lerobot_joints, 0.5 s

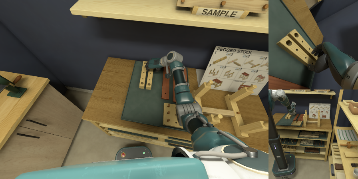R joints 33 16 -6 67 49 -72 -86, 657 -184 955, 35 -10 -93, 26 97 0, 42, tips 15 18 124, 21 75 125, 4 75 125, -13 76 122, -27 78 109. Torso joints 879. Base. Head -4 59. Camera 123 -8 1585, 51 -3 -86, -7 -100 0
{"j1.pos": 32.6, "j2.pos": 15.7, "j3.pos": -5.6, "j4.pos": 66.9, "j5.pos": 48.9, "j6.pos": -72.2, "j7.pos": -86.3, "grip.pos": 44, "thumb_x.pos": 14.9, "thumb_y.pos": 18.4, "thumb_z.pos": 124.3, "index_x.pos": 20.5, "index_y.pos": 75.3, "index_z.pos": 125.3, "middle_x.pos": 3.8, "middle_y.pos": 75.4, "middle_z.pos": 125.4, "ring_x.pos": -12.8, "ring_y.pos": 76.0, "ring_z.pos": 121.9, "little_x.pos": -27.4, "little_y.pos": 78.3, "little_z.pos": 109.5, "t1.pos": 879.1, "forward.pos": 0.0, "left.pos": 0.0, "turn_left.pos": 0.0, "pan.pos": -4.1, "tilt.pos": 59.0}

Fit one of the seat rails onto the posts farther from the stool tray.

{"j1.pos": 34.9, "j2.pos": 14.3, "j3.pos": -6.1, "j4.pos": 60.2, "j5.pos": 49.0, "j6.pos": -69.4, "j7.pos": -89.1, "grip.pos": 44, "thumb_x.pos": 14.9, "thumb_y.pos": 18.7, "thumb_z.pos": 124.3, "index_x.pos": 20.6, "index_y.pos": 75.1, "index_z.pos": 125.3, "middle_x.pos": 3.7, "middle_y.pos": 75.2, "middle_z.pos": 125.4, "ring_x.pos": -12.8, "ring_y.pos": 75.8, "ring_z.pos": 121.9, "little_x.pos": -27.3, "little_y.pos": 78.1, "little_z.pos": 109.5, "t1.pos": 879.1, "forward.pos": 0.0, "left.pos": -0.1, "turn_left.pos": 0.0, "pan.pos": -4.1, "tilt.pos": 58.9}
